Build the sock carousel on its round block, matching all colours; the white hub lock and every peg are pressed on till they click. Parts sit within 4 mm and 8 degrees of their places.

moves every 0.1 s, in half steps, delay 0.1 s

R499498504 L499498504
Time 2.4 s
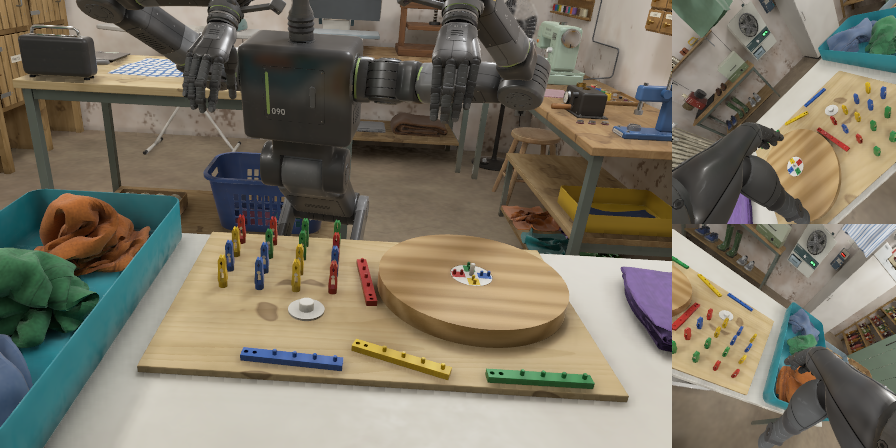C525 R447558516500600500479500402096t515488623i521606624m504606625r487607622l472604602e377516568 L547550488500600500521500598096t515512623i521394624m504394625r487393622l472396602e602549550

B500501496
B499503484
B497507468
B496510454
B496512443
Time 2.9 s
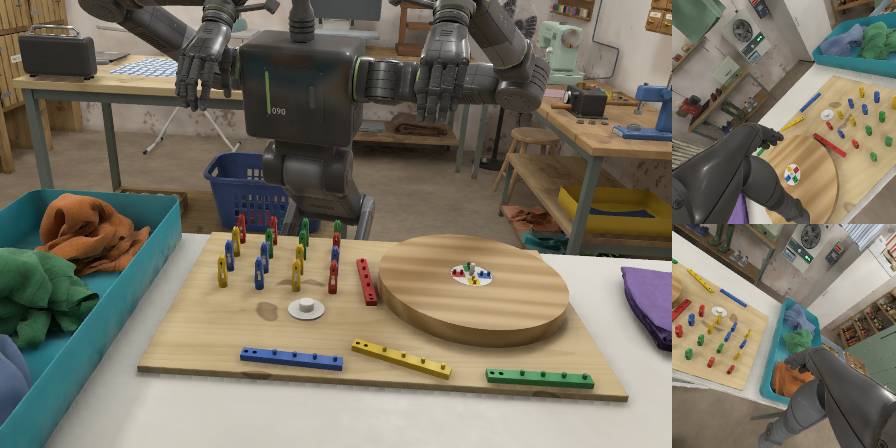C525 R442558519500600501473500404096t515488623i521606624m504606625r487607622l472604602e377516573 L540550485500600500527500596096t515512623i521394624m504394625r487393622l472396602e600549545

R499498502 L499496502 B496514435
B495515430
B495515429
B496514433
B496513440
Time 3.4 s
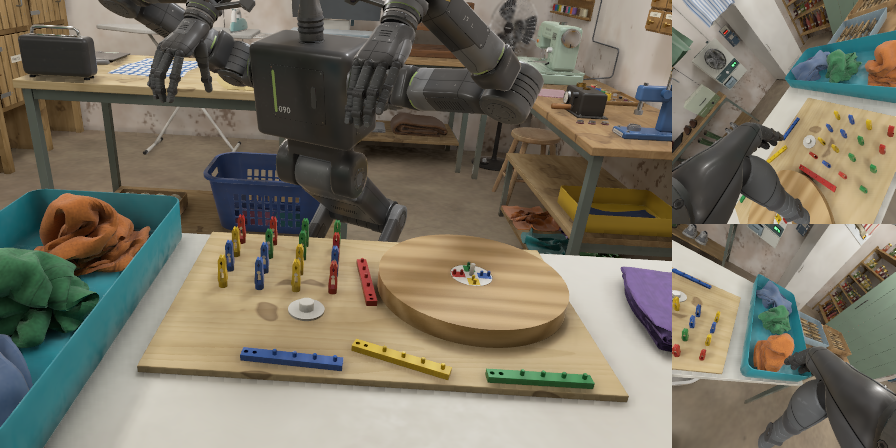C525 R425558534500600500448500415096t515488623i521606624m504606625r487607622l472604602e377516606 L510550474500600500552500585096t515512623i521394624m504394625r487393622l472396602e582548514

B496511451
B497508464
B499504480
hold
hold
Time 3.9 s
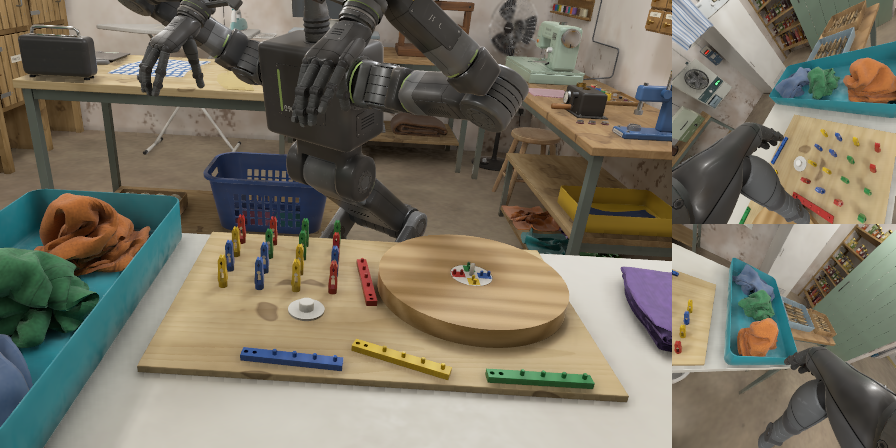C525 R420558541500600500438500421096t515488623i521606624m504606625r487607622l472604602e380516618 L497550472500600500562500579096t515512623i521394624m504394625r487393622l472396602e573548504

hold
hold
hold
hold
hold
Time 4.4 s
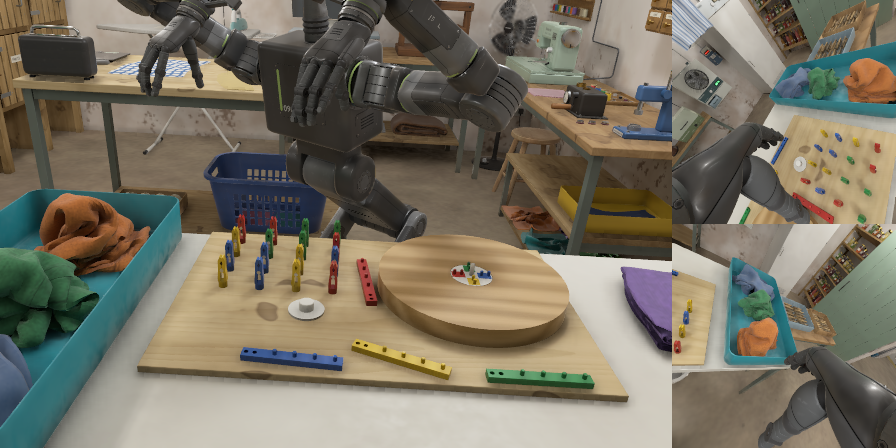C525 R420558541500600500438500421096t515488623i521606624m504606625r487607622l472604602e380516618 L497550472500600500562500579096t515512623i521394624m504394625r487393622l472396602e573548504

hold
Lr500501500
Li501500500m501500500r500518501l500505503
Li502500500r500547490l503533506
Lm502500500r502563461l507560489
Li502500500r503546449l507559460
Lr502521459l503532455
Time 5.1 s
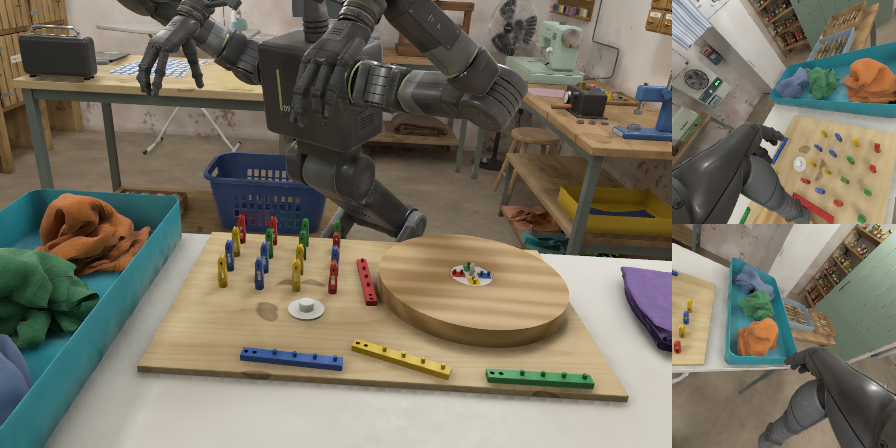C525 R420558541500600500438500421096t515488623i521606624m504606625r487607622l472604602e380516618 L497550472500600500562500579096t515512623i523395624m505394625r489451599l477443603e573548504

Lr501503482l501507468
Lr500501496l500499491
R499496504 Lt500498501i500505501m500502500r500499495l501499495
R492490510 L498498495t500493501i500511501m500508500
R481482516 L496500483t500489501i500514501m500512500
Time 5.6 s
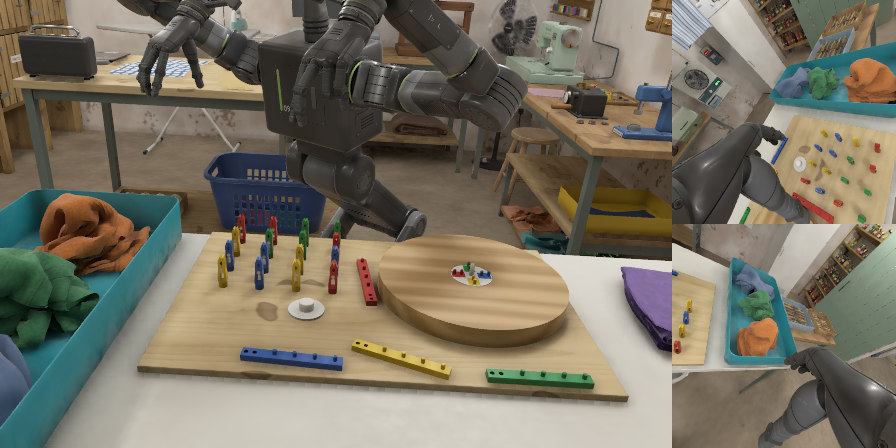C525 R420558541500600501438500421096t515488623i521606624m504606625r487607622l472604602e380516618 L497550472500600500562500579096t515512623i524396625m506394625r490460570l478462562e573548504

R462484530 L491516468500498500500t500488501i500512500m500512500r500500499
R443492544 L488534456500494500500t500487500i500511500m500512500
R425498558 L485554442500488500500t500488500i500511500m500512500
R415502565 L482566432498484499500t500488500i500511500m500512500
R417502561e469538587 L480576421498480499500t500488500i500510500m500512500
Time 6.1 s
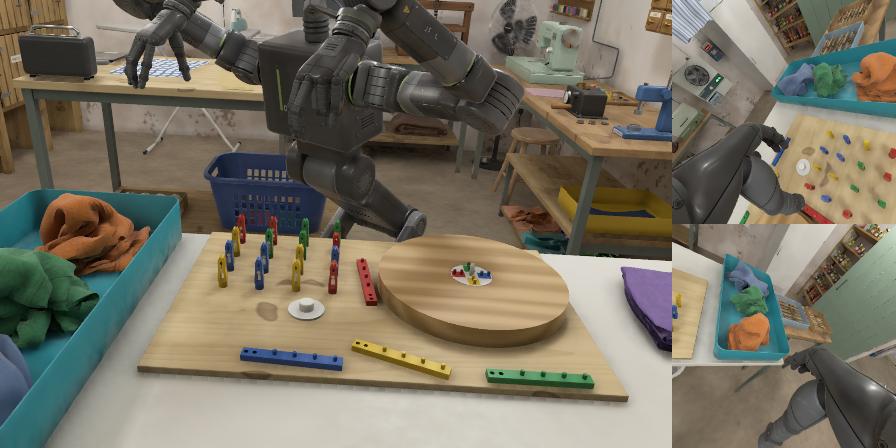C525 R407556551500600500438500421096t515488623i521606624m504606625r487607622l472604602e372522634 L494558461500600501558499582062t515493624i524417626m506414625r490460566l479461559e571551502

R428502555e479532578 L479584414497476501500t500490500i500505500m500506500
R446504543 L478588409499472502500t500497500i500504500m500505500
R462510530 L481588408497470501500t500497500m500503500
R479508515 L479588407498472499500i500503500
R493504508 L479588407498472499500t500488498i499506499m500506499r500500498l500500498e446518478
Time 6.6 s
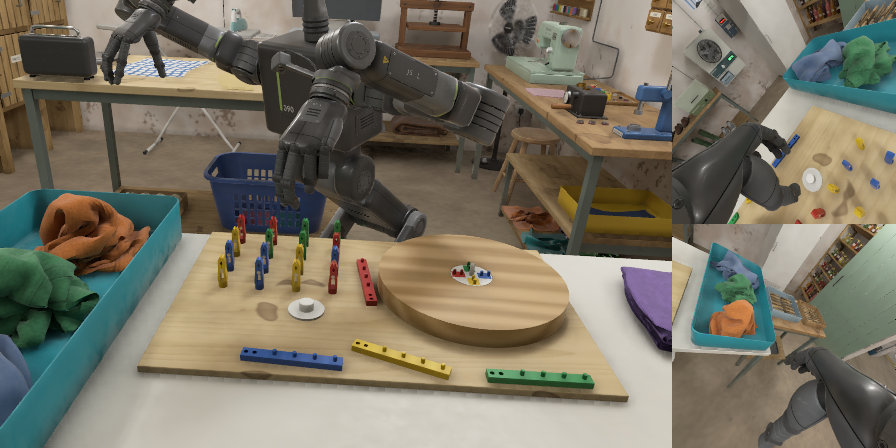C525 R394557561500600500438500421096t515488623i521606624m504606625r487607622l472604602e369528647 L489577442500600501541499591043t515483625i524426626m506424625r490460566l479461559e565556499

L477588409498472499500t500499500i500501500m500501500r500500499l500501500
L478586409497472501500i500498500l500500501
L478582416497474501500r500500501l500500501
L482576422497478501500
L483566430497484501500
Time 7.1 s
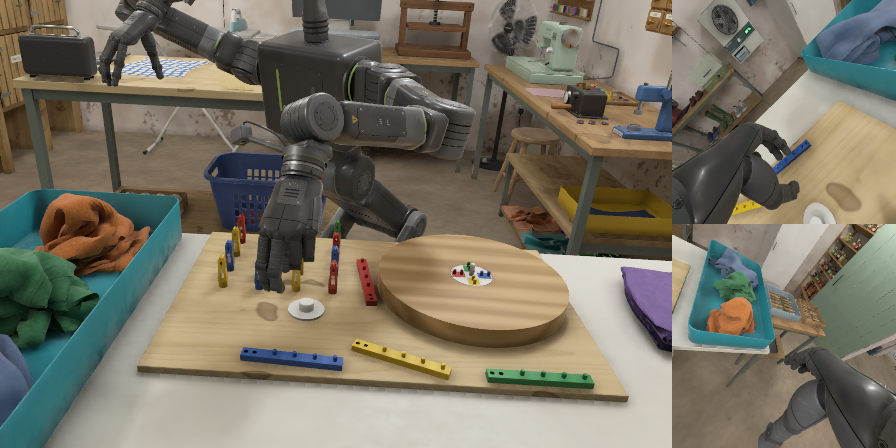C525 R393558561500600500438500421096t515488623i521606624m504606625r487607622l472604602e369528648 L483601417500600501517499598039t515480624i524426625m506426625r490460566l479461560e545563493

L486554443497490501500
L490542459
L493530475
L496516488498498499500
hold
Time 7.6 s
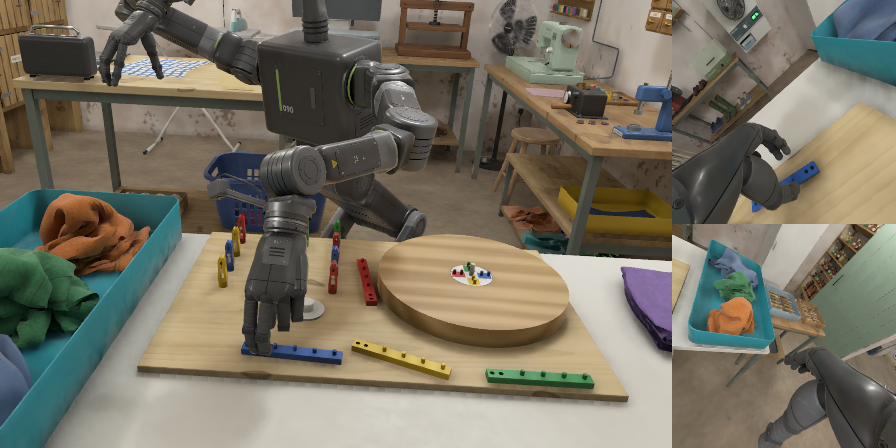C525 R393558561500600500438500421096t515488623i521606624m504606625r487607622l472604602e369528648 L480613406500600501512499599040t515481625i524426625m506426625r490460566l479461559e533566492

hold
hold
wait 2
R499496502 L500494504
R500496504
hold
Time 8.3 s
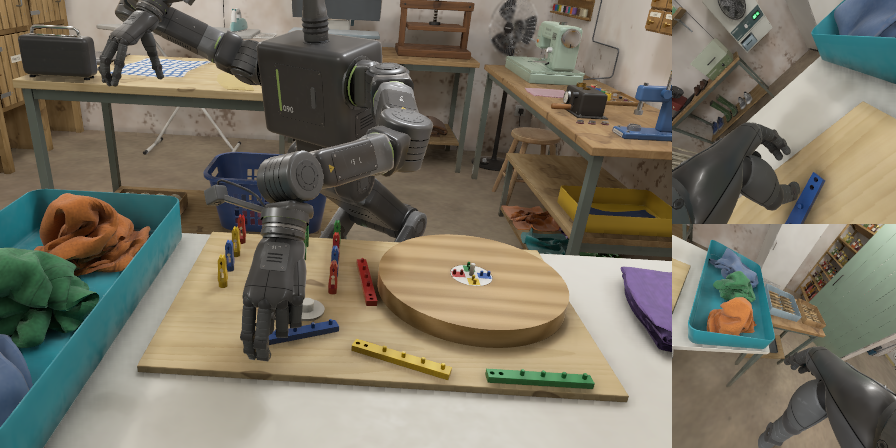C525 R392558561500600500438500421096t515488623i521606624m504606625r487607622l472604602e369528648 L480614406500600500511500599040t515481625i524426625m506426625r490460566l479461559e532566492

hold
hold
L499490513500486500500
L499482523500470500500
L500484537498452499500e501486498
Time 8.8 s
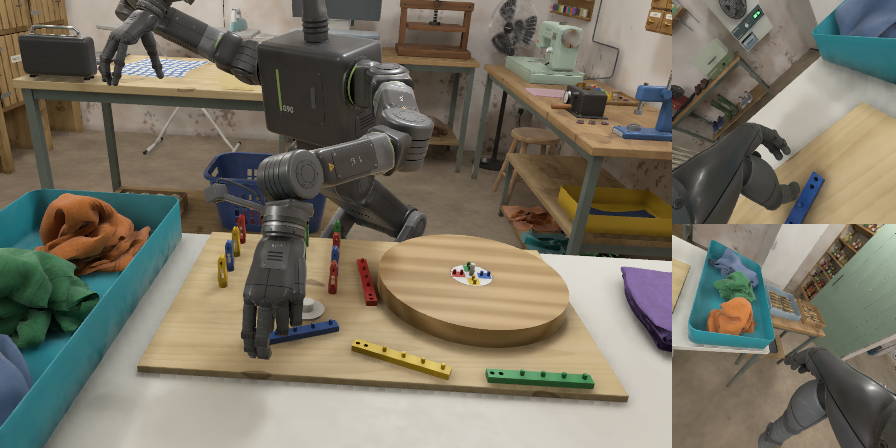C525 R393558562500600500438500421096t515488623i521606624m504606625r487607622l472604602e369528648 L480613406500600501508499600040t515481625i524426625m506426625r490460566l479461559e533566492

L502494542498444499500
R499498502 L501504541500446500500
L499508534500456500500
L500508522500474500500
hold
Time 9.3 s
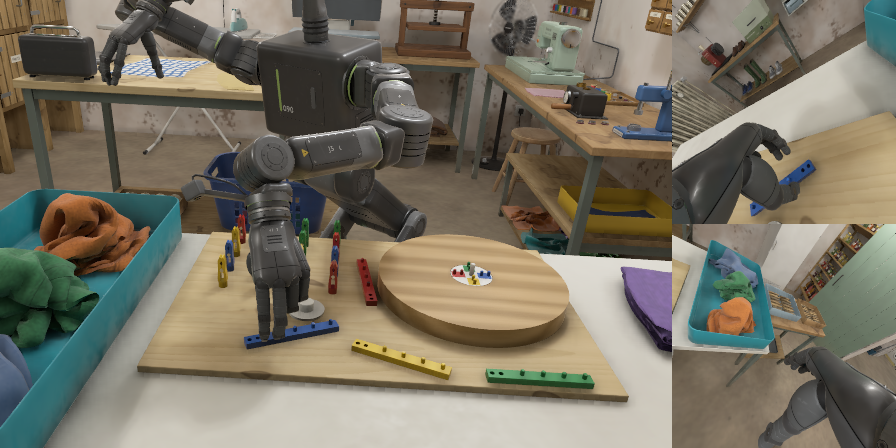C525 R392558562500600500438500421096t515488623i521606624m504606625r487607622l472604602e369529648 L480612415500600500468500595040t515481625i524426625m506426625r490460566l479461559e532565492

hold
hold
hold
L499516502t500494500i500505500m500505500
L499534502503500499500
L501536503t500494500i500505500m500505500
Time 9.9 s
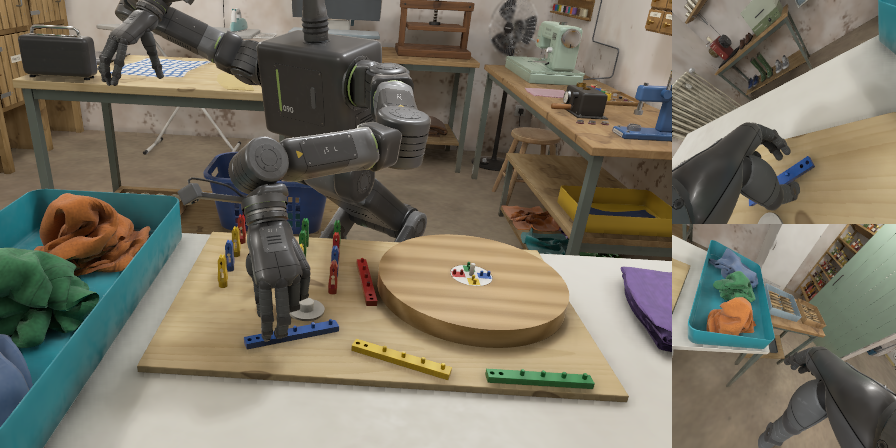C525 R392558562500600500438500421096t515488623i521606624m504606625r487607622l472604602e369528648 L480614416500600499464500593038t515480625i524427625m506427625r490460566l479461559e532566492

L502520501t500495500i500505500m500505500
Lt500495500i500505500m500505500
Li500505500m500505500
Lt500495500i500506500m500505500
Lt500495500i500506500m500505500
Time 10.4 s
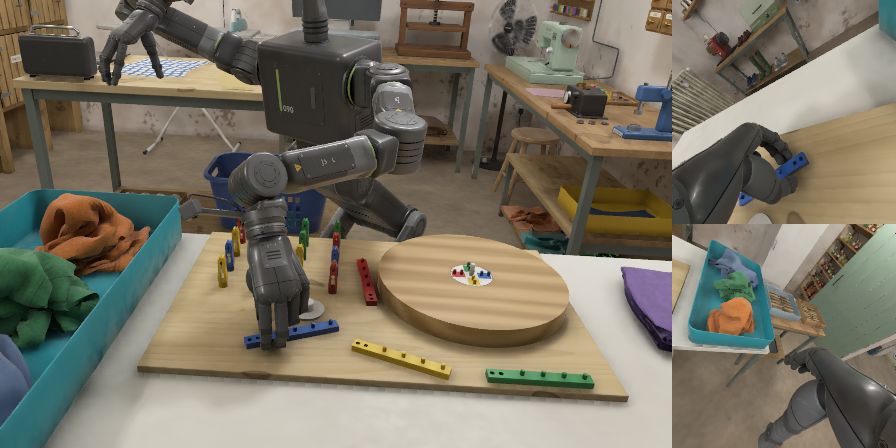C525 R392558562500600500438500421096t515488623i521606624m504606625r487607622l472604602e369529648 L480619416500600501464500593021t515472625i524435626m506436625r490460566l479461559e531568492

Lt500495500i500506500m500505500
L502498501t500494500i500506500m500505500
L502484501t500495499i500502499m500502499
L505470504t501488496i499504498m500504498r500500498l500500498
L522452511t502482494i498507497m500507496r500500497
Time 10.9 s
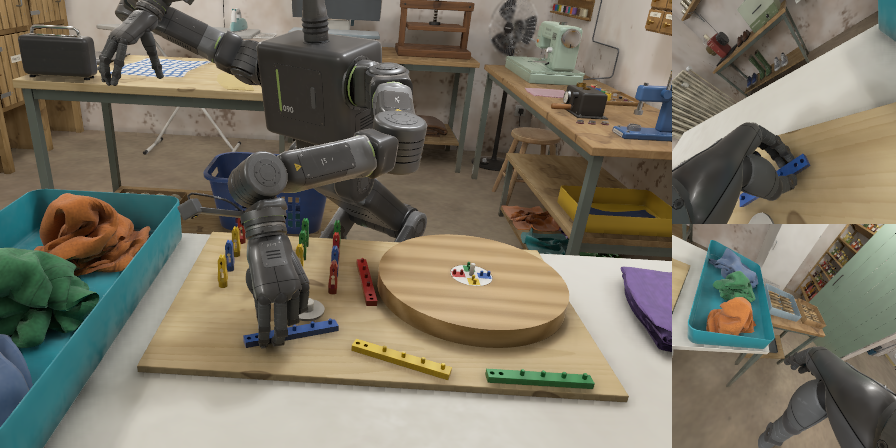C525 R392558562500600500438500421096t515488623i521606624m504606625r487607622l472604602e369529648 L480618416500600501464499593015t515470626i524440626m506440626r490460566l479461559e530568492

L543448522498502499500t502481493i498509497m500508496l501500497
L573454534500506500500i498510497m500509496r500500497e596480508
L597466543500510500500r500500497l501499497e620484518
L615474551502514501500e638488532
L624478556502516501500m499509496r500500497l500500498e643494547
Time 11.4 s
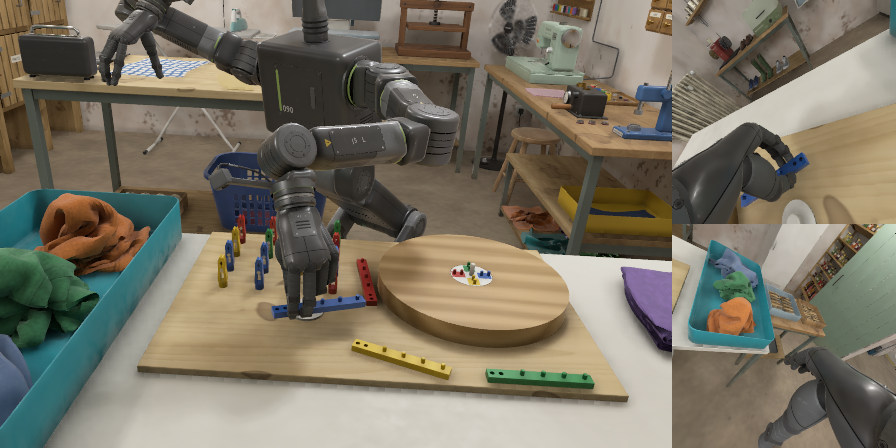C525 R392558562500600500438500421096t515488623i521606624m504606625r487607622l472604602e369528648 L496608422501600500468500595013t515468624i523440626m507440625r490460561l479460555e555563495

L626478557502518501500l500500498e636490557
L626476557500518500500r500499497l500500498
L625474559500520500500
L625476559502520501500r500499498l500499498
L625474559502518501500
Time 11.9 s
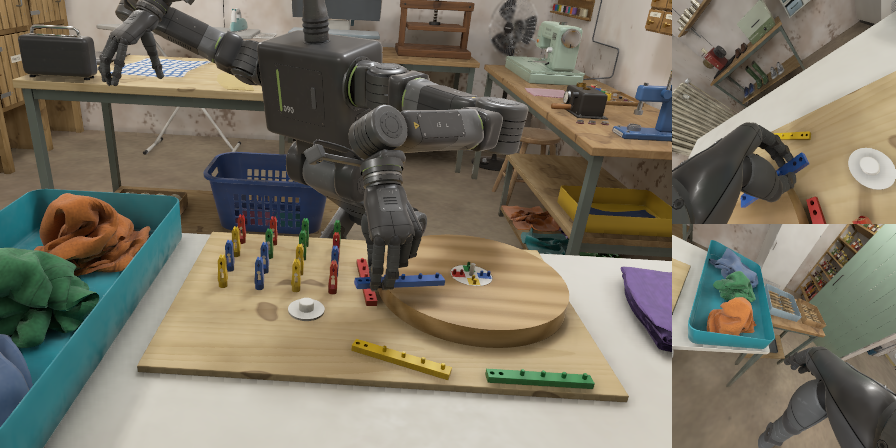C525 R393558562500600501438500421096t515488623i521606624m504606625r487607622l472604602e369529648 L523603434500600499481501598013t515468624i523440626m506440625r490459558l479460553e581561508

L626474557502518501500t501483495r500499499
L624474556500518500500
L624478556501518498500
L618484556500516500500r499499499l500499499e557496605
L609494550500514500500
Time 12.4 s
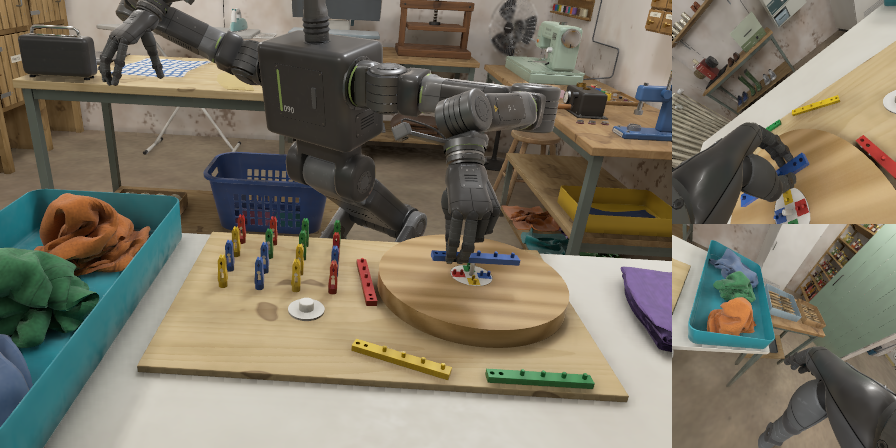C525 R393558562500600501438500421096t515488623i521606624m504606625r487607622l472604602e369529648 L554598448500600500497500600013t515468625i523440626m506440625r490458557l478459551e603557533

L585516541
L562536529501504498500
L532544517
L512538507502502501500
L502522501
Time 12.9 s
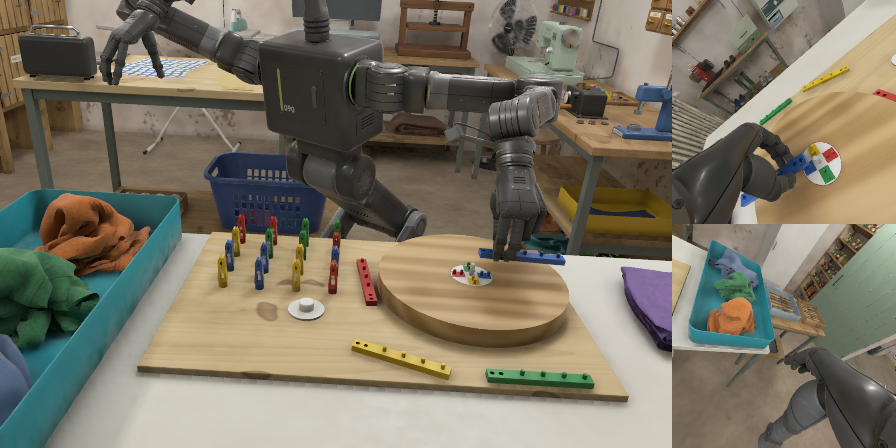C525 R393558562500600500438500421096t515488623i521606624m504606625r487607622l472604602e369529648 L574604457500600500504500600013t515468625i523440626m506440625r490458556l478458551e611557551

L500508500500500500500
hold
hold
hold
hold
hold
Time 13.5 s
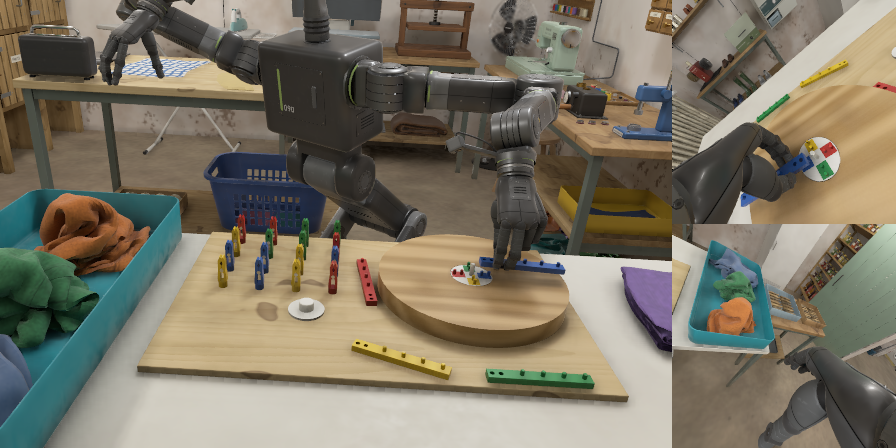C525 R393557562500600500438500421096t515488623i521606624m504606625r487607622l472604602e369528648 L574606456500600500504500600013t515468625i523440626m506440625r490458556l478458551e611557551

L498498499
hold
hold
L497498501
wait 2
L496502500498500495500
L494506498497498490500
L494510500
L496510500
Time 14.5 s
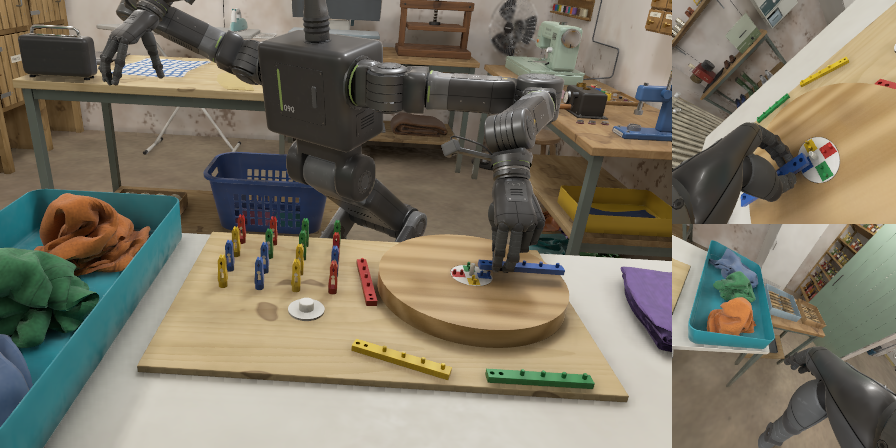C525 R393557562500600500438500421096t515488623i521606624m504606625r487607622l472604602e369528648 L573607456504600499503501600013t515468625i523440626m506440625r490458556l478458551e611557550

L499510502501500498500
L499510502
L500510500
L500506500
hold
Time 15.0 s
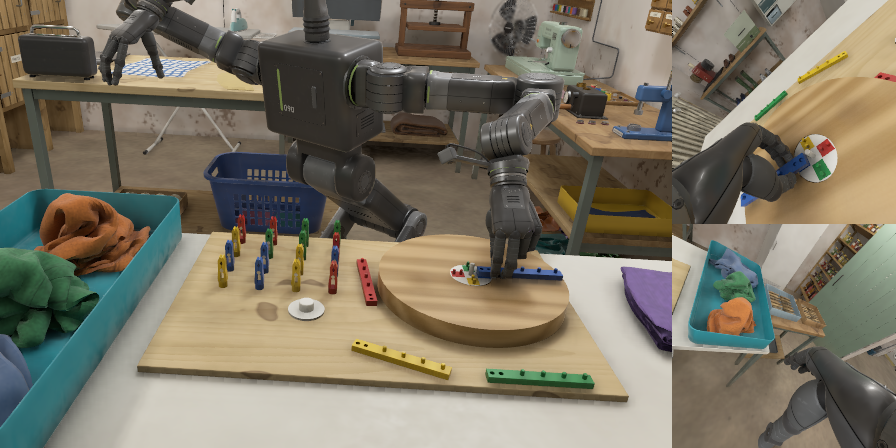C525 R393557562500600500438500421096t515488623i521606624m504606625r487607622l472604602e369528648 L573610456505600500503500600013t515468625i523440626m506440625r490458556l478458551e610556549

hold
L497498501
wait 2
L499496502t501491498i500505499m500505498
L499494502t499500500i500501500m500501500
L499492502t500501500i500499500m500499500
L497490501t500501500i499498500m500498500
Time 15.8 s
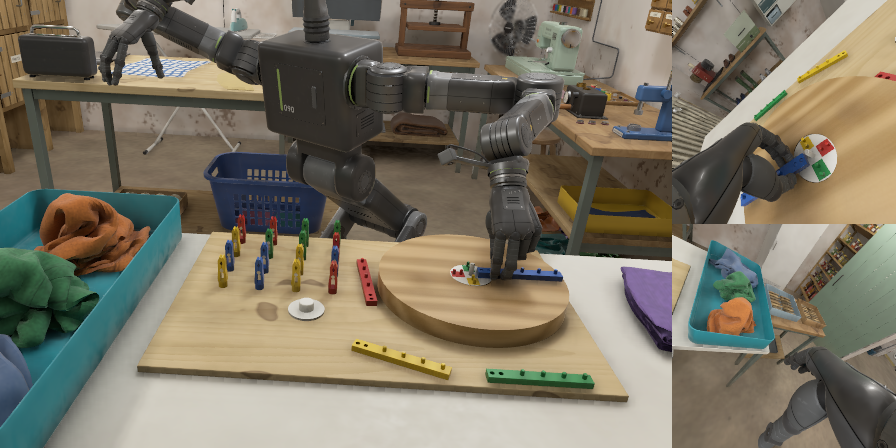C525 R393557562500600500438500421096t515488623i521606624m504606625r487607622l472604602e369528648 L573611456505600499503500600014t515469625i524440626m507440626r490458556l478458551e610556549

L497480501t500501500i500497500m500497500
L495468502t500502500i500497500m500497500
L481458505t500507500i500492500m500492500r500500503l500501503e498504495
L459456510t500507499i500491499m500492499r500501504e496508488
L443460514r500503504l501502506
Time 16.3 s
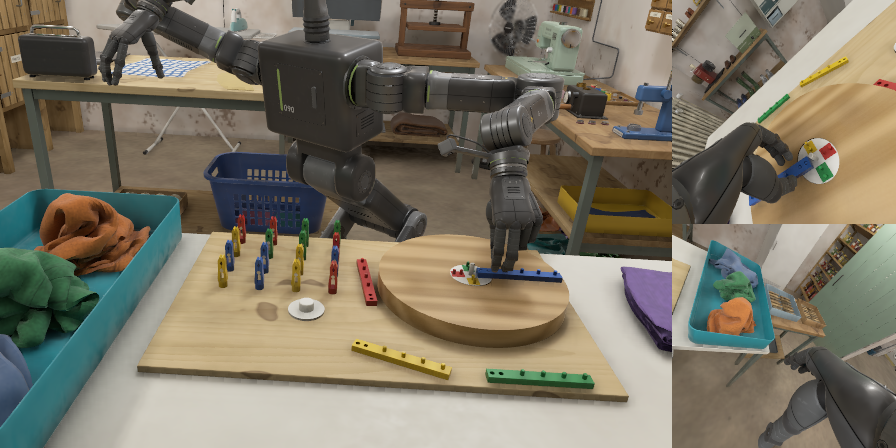C525 R393558562500600500438500421096t515488623i521606624m504606625r487607622l472604602e369529648 L572605456505600499503500600022t515472625i523435626m506435626r490458556l478458551e610556549

L438468514m500497500r500500504l501501503
L445484512i500499500r500500504l501502504
L459494510r500500504l501501503
L476498505r500501503
Lr500500502l500500502
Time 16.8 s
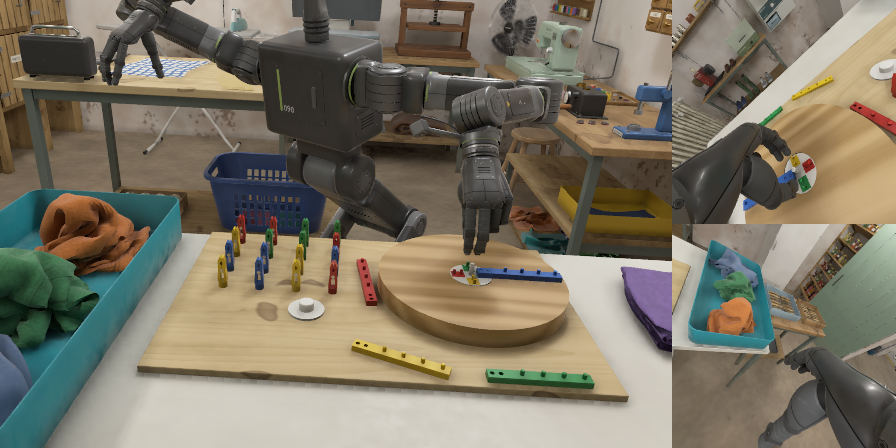C525 R393558562500600500438500421096t515488623i521606624m504606625r487607622l472604602e369529648 L559599459505600499503501600034t515478624i523428625m507428625r490460564l479461558e609557544

Lr500500502
L499498502
hold
Lt500501501i500499501m500501499
Lt500508502i499490502m499510494
Lt500520502i496478502m498524477
Lt501529499i494474499m499525462
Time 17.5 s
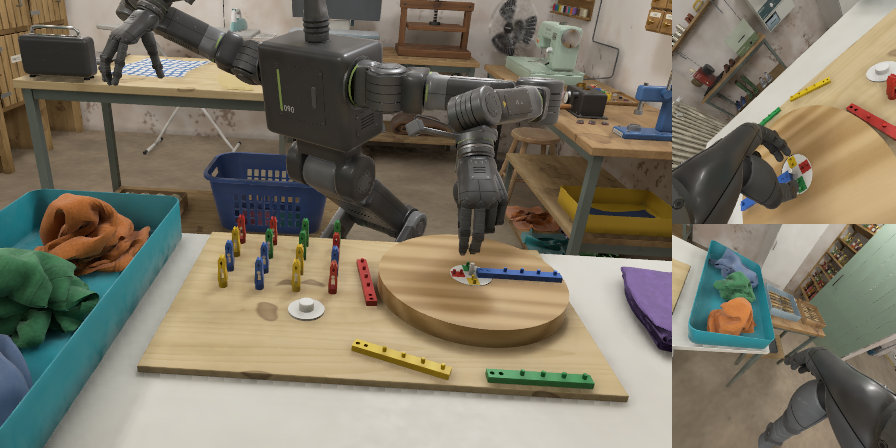C525 R393557562500600500438500421096t515488623i521606624m504606625r487607622l472604602e369529648 L559600459505600499503500600036t514480625i523426626m506431624r490460566l478461560e609557544

Lt501527497i495476496m502516462
Li495486496m502506475
Li497493498m500502489
Lm500501494
Lm500500495
